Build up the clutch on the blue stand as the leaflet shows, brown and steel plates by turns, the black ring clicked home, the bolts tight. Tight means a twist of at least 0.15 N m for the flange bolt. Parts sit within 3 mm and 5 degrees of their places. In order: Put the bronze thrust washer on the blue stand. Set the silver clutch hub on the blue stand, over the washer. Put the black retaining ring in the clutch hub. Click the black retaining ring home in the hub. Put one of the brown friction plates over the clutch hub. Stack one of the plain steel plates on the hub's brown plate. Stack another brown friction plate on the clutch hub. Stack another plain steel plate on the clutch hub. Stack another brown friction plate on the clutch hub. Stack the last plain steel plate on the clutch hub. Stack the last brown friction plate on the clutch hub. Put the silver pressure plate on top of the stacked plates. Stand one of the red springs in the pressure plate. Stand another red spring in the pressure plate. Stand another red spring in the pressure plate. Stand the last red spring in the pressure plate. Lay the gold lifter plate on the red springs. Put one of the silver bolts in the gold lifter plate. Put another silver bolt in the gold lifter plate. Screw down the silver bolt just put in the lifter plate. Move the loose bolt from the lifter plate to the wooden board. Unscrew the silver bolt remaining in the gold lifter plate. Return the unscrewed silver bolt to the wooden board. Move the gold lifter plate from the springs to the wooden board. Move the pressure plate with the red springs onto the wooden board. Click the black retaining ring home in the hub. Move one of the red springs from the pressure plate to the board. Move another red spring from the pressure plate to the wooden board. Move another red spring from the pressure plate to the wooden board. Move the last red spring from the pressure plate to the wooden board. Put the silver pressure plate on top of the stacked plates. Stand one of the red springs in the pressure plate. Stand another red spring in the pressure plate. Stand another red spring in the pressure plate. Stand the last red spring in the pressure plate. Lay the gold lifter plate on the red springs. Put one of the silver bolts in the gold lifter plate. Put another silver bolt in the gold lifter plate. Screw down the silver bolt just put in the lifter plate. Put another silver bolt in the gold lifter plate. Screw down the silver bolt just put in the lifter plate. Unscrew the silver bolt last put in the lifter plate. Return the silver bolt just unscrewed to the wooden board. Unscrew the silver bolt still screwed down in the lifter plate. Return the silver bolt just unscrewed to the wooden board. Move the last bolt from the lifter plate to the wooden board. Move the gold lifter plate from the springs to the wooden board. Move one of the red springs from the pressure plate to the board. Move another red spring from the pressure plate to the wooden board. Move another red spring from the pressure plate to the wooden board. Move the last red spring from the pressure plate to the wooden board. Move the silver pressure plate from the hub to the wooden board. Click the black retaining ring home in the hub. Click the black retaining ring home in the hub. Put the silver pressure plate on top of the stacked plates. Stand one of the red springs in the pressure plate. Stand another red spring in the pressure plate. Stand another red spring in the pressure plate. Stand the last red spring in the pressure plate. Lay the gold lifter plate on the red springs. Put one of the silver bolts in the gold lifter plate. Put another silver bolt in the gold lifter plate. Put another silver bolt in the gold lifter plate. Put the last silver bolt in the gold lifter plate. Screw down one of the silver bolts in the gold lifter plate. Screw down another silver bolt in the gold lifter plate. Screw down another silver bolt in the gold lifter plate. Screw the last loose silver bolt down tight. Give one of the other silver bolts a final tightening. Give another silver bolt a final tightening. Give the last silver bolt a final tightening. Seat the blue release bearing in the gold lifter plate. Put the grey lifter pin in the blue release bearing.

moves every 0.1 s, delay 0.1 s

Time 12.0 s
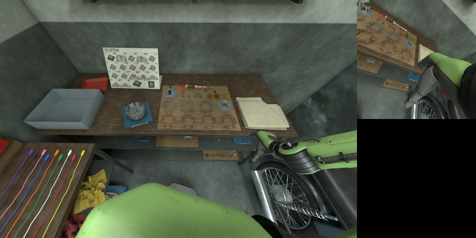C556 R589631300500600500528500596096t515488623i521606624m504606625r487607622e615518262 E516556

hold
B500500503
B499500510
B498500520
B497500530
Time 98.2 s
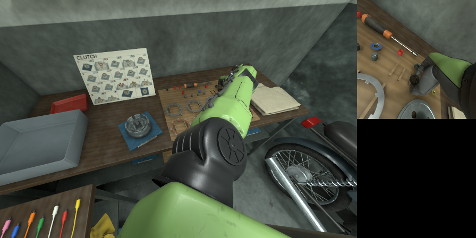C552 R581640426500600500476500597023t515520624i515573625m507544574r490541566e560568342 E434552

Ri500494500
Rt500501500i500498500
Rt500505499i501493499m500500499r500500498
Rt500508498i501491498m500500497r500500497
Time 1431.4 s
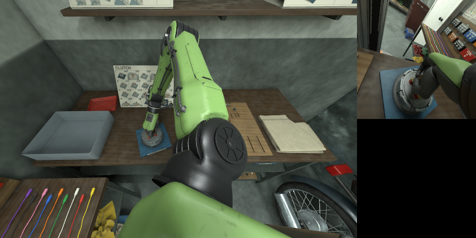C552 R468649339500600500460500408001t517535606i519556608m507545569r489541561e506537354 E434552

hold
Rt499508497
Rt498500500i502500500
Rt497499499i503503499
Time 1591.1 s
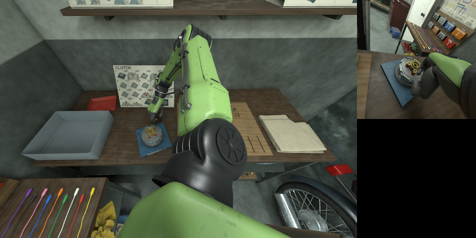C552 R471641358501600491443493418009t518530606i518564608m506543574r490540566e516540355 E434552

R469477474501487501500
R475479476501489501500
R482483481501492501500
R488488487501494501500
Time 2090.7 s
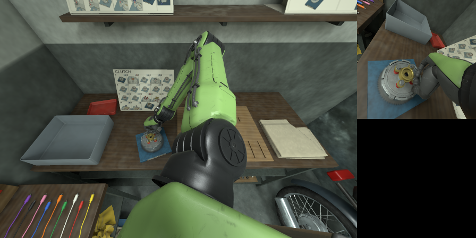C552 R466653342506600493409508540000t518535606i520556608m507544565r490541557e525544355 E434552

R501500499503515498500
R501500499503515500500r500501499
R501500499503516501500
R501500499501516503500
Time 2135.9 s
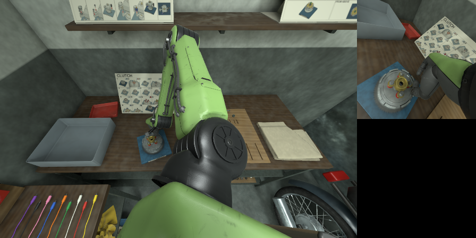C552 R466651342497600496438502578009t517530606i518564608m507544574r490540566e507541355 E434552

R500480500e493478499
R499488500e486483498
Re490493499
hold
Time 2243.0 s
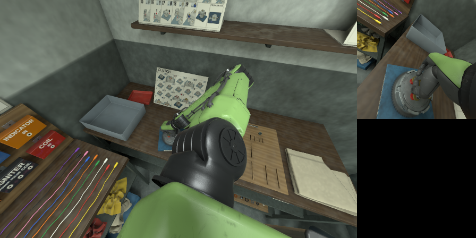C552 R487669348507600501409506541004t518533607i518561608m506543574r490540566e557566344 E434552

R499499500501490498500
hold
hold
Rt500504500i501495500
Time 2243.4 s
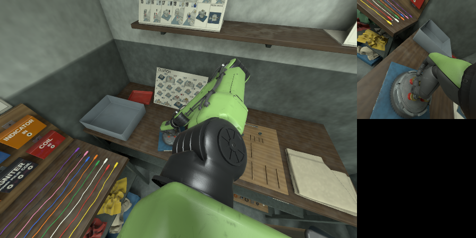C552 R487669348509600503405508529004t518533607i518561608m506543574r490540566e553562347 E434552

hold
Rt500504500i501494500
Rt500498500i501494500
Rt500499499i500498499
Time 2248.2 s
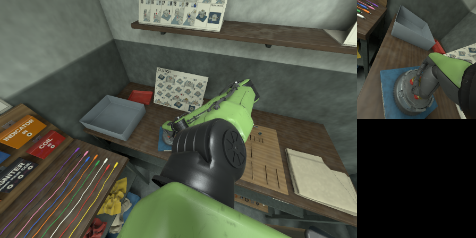C552 R487669348501600500424501565005t517533606i518562608m507543574r490540566e564575337 E434552

R499499500500484497500
R499499499500484496500
R500500499500485496500
R500500500501485497500
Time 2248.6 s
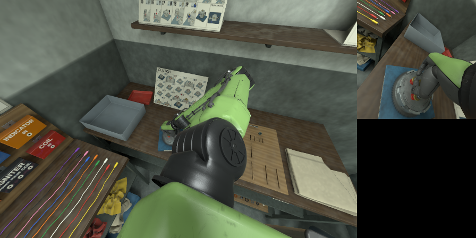C552 R487669348506600501411505545005t517533606i518562608m507543574r490540566e558567343 E434552

R499500500501485497500
R499499500500491498500
R500500500500497499500
hold
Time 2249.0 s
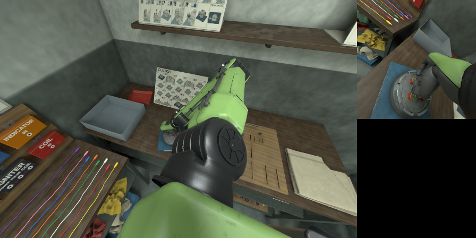C552 R487669348509600503405508530005t517533606i518562608m507543574r490540566e553562347 E434552

Rt500504500i500496500
Rt500505500i500495500
Ri501495500
Rt501497500i501495500
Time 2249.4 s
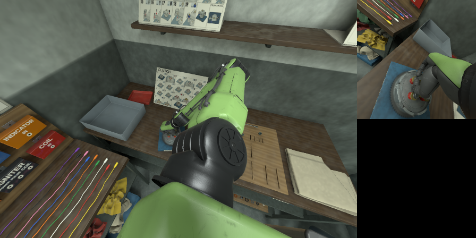C552 R487669348509600503405508530000t517536607i518558608m507543574r490540566e552562347 E434552

Rt500497499i500499499
Rt501501498i501497498m500500499r500500499
Rt501504498i501496497m500500497r500500497
Rt501505498i501495497
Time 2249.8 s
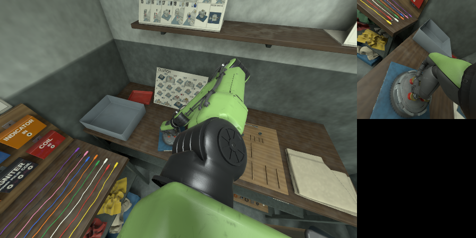C552 R487669348509600503405508530000t518535605i519556608m507543573r490540565e553562347 E434552

R500500499500501500500t500505498i500494497m500500497r500500497
R500500499500507501500t500506498i501493497m500500497r500500497
R500500500499514503500i501492496m500500497
R501500500499517504500t501507497m500500497r500500497
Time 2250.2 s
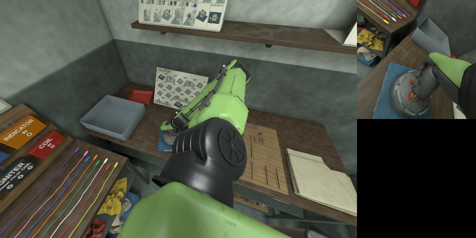C552 R487669348508600502407507536000t518535606i519556608m507543569r490541561e554563346 E434552

R501500500500517504500m500500497r500501497
R501500500500517504500i502492495m500500497
R501500500500517504500
R501500499500517504500t500507497m500501497r500501498
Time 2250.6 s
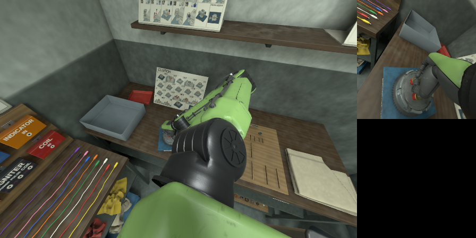C552 R487669348503600500419502559000t518535606i519556608m507543566r490541558e560569342 E434552

R500500499501517503500
R500500500502517503500
R500500500501517502500
R500500500501517501500
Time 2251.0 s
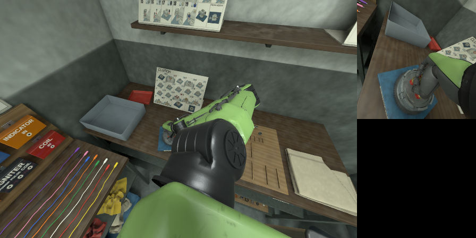C552 R487669348499600501437498577000t518536606i519556608m507544563r490542556e566579335 E434552

R500500500501517500500t500506498i500493496m500501499r500501499
R501500500501517500500t500503499i500495497
R501499500500517500500t500502499
R501499500500517500500t500503499m500500501r500500501
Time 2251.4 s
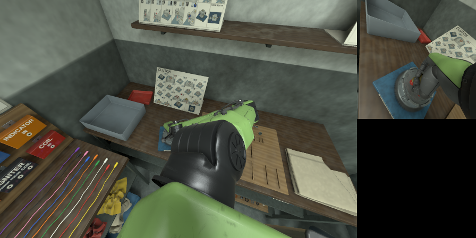C552 R488668348498600502458497591000t518536606i518556608m507545562r490543556e568590326 E434552

R501499500500516500500i501496498r500500501
R501499500500510499500t500501499i500499499m500500501r500499500
Rt500499500i500501500m500500499r500500499
R500500500500500500500t500497500i500502500
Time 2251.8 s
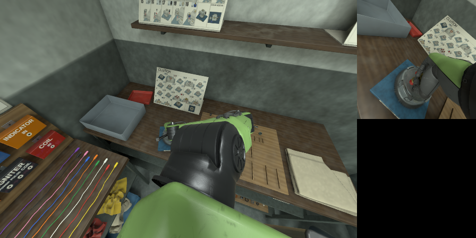C552 R488668348500600502476498597000t518536606i518557608m507545563r490543556e567600320 E434552

Rt500496500i500504500
Rt500498500
Ri499503500m500499505r500498504
Rm500499506r500499505
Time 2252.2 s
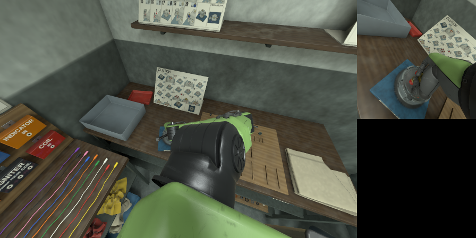C552 R488668348499600502476498597005t518533606i518560608m507545562r490543555e566600320 E434552

Rm499500507r500500507
Rm499500506r500499506
Rm500500502r500499505
Rm500500502r500498503
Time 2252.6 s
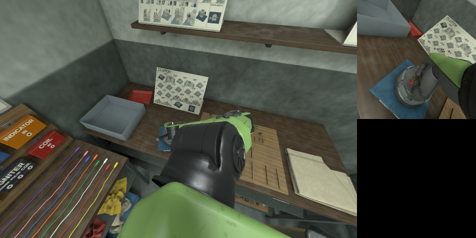C552 R488668348499600502476498597005t518533606i518562608m506544571r490541563e566600320 E434552

Rm500500502r500499502
R500500500500499500500i500500499
R500500501500493500500m500500502
R499500501501487500500m500500502
R499500500500484500500
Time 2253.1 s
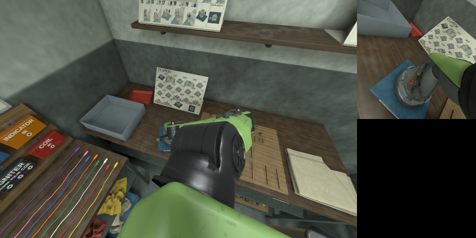C552 R488668348499600503471497596005t518533606i518562608m506544573r490540566e567598321 E434552

R499500499500483500500
R499500499499483500500
R499500500499483500500
R500501500499483499500
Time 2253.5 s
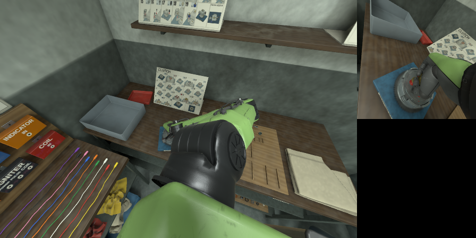C552 R487669348499600503449497586005t518533606i518562608m506544574r490540566e568588328 E434552

R500501500499483499500
R500500500499483498500
R500499500499483497500
R500499499499483497500
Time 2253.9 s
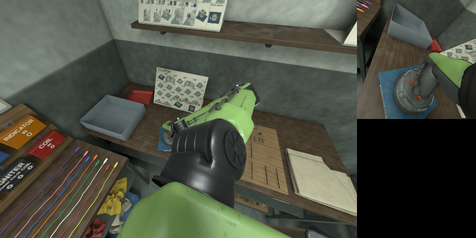C552 R487669348500600501428500570005t518533606i518562608m506544574r490540566e565577336 E434552

R499500499499483497500
R500500500500483496500
R500499500501483496500
R499499500501483496500
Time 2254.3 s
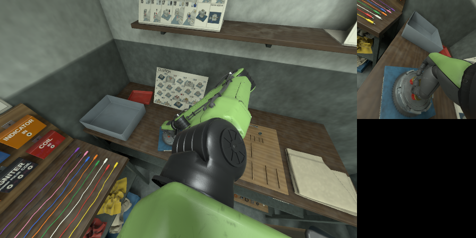C552 R487669348505600501413504549005t518533606i518562608m506544574r490540566e558567343 E434552

R499499499501484497500
R500499499500490498500
R500500500500497499500
R500500500
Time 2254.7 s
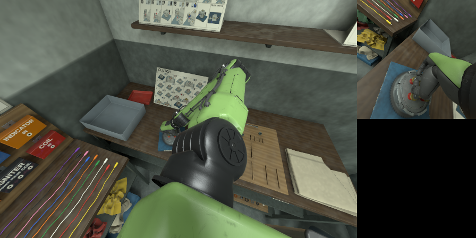C552 R487669348510599504405508529005t518533606i518562608m506544574r490540566e553562347 E434552

Rt500504500i501496500
Ri501495500
hold
Rt500498500i500495500
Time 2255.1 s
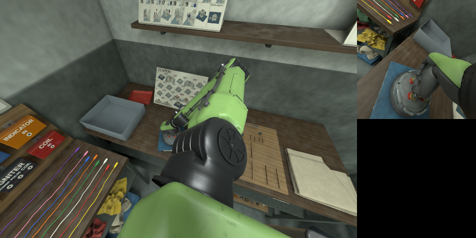C552 R487669348510599504405508530001t518535606i519559608m506544574r490540566e552562347 E434552

Rt500497500i500495500
Ri500499500
Rt500502499i500498498m500500499r500500499
Rt501506498i501496497m500500497r500500497
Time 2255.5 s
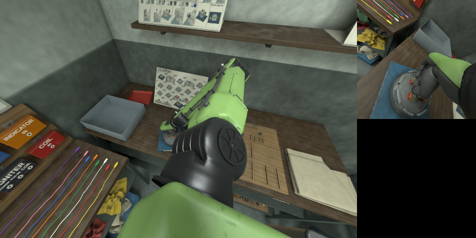C552 R487669348510599504405508530001t517533606i519556608m506544574r490540566e552562347 E434552

Rt501508497i501494496
Rm500500497r500500497
Rt501507497i502492496m500500497r500500497
Rm500500497
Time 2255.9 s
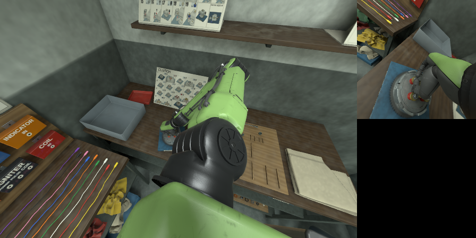C552 R487669348510599504405508530000t518535606i519556608m506544571r490540563e552562347 E434552

R501500500500501500500m500500497r500500497
R501500500500507502500m500500497r500501497
R501500500499513503500
R502500499499515504500m500500497r500501498
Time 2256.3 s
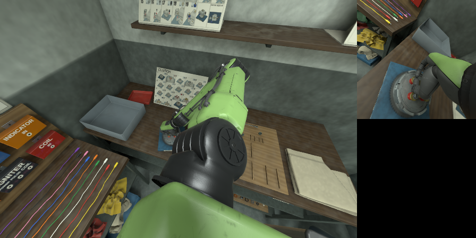C552 R487669348509600503406507534000t518535606i520556608m506544567r490540559e553563347 E434552

R501500499499516504500
R501500500500516504500m500501497r500501498
R501501500500516503500
R501501499500516503500
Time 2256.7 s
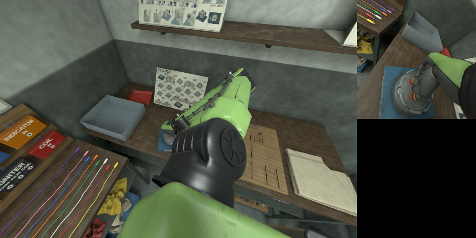C552 R487669348504600501416503554000t518535606i520556608m506544564r490541557e560569342 E434552

R500501499500516503500
R500501500501516503500
R500500500501516502500
R500500500501516501500
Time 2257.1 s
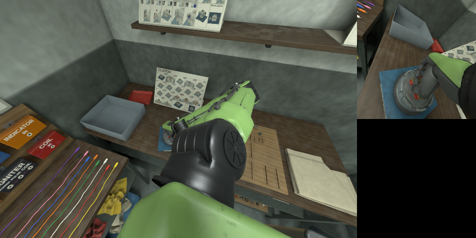C552 R487669348499600501431499572000t518535606i520556608m506545563r490542556e565578335 E434552

R500500500501517501500
R500500500501516500500
R500500500501516500500
R501499500500516500500
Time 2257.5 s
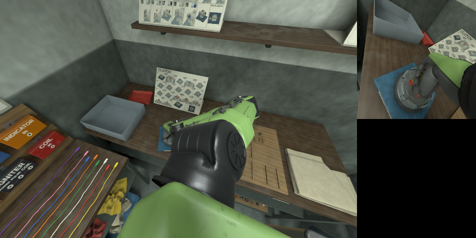C552 R488669348498600502451497587000t518536606i520556608m506545563r490542556e568589327 E434552

R501499500500515500500t500505498i500494496r500501500
R500499500500509500500t500502499i500498499
Rt500499500i500501500r500499500
Rt500497500i500502500r500499500
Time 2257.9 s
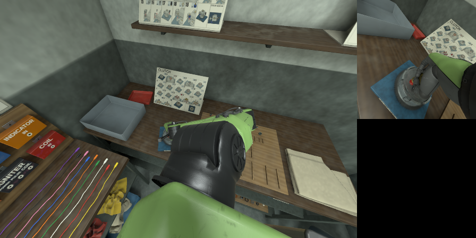C552 R488669348499600502469497595000t518536606i520556608m506545563r490543556e568597321 E434552

Rt500496500i500504500
R500500500t500498500i500505500m500499502r500500502
Ri499504499m500499506r500499505
Rm500498507r500498506
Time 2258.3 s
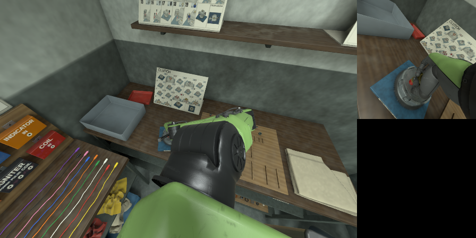C552 R488669348499600502469497595005t518532606i520560608m506545563r490542556e567597322 E434552

Rm500499507r500499506
Ri499500500m500500506r500500505
hold
Rr500500502
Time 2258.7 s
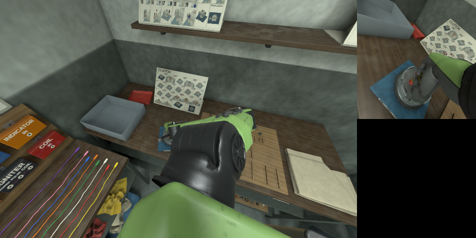C552 R488669348499600502469497595004t518533606i519562607m506543572r490540564e567597322 E434552

hold
R500500500500499500500
R499500500500494500500
R499500500501488500500
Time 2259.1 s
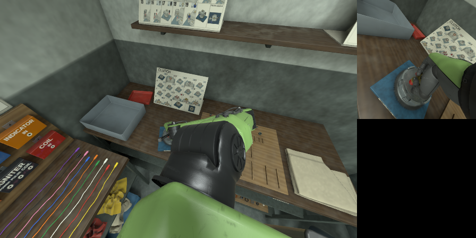C552 R488669348499600502467497594004t518533606i518562608m506543574r490540566e567597322 E434552

R499500500500484500500
R499501499500484500500
R499501499500484499500
R500501500499484499500
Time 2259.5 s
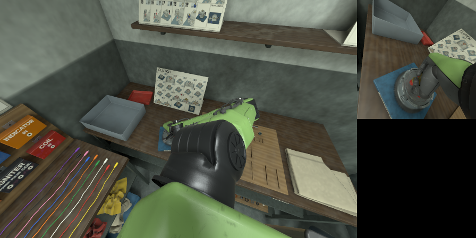C552 R487669348499600502447497585004t518533606i518562608m506543574r490540566e568589327 E434552

R500500500499484499500
R499500499499484499500
R499500499499484498500
R500500500499485497500
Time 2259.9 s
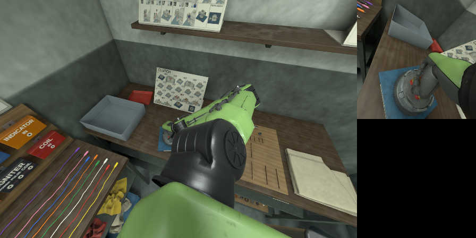C552 R487669348500600501428499569004t518533606i518562608m506543574r490540566e566579334 E434552

R500500500499485497500
R499500500499484497500
R499500500500484497500
R499500500500484497500
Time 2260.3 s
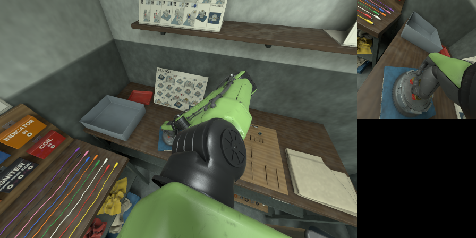C552 R487669348504600501414503550004t518533606i518562608m506543574r490540566e560570341 E434552

R500500499500485497500
R499500499500486497500
R500500500500491498500
hold
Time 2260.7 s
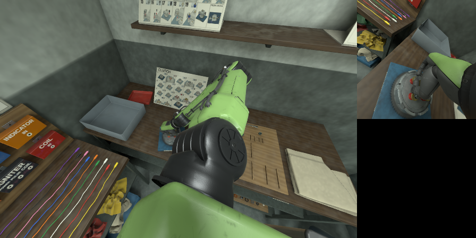C552 R487669348508600502405507530004t518533606i518562608m506543574r490540566e554564346 E434552

R500499499
Rt499504500i500496500
Ri500495500
Rt500504501
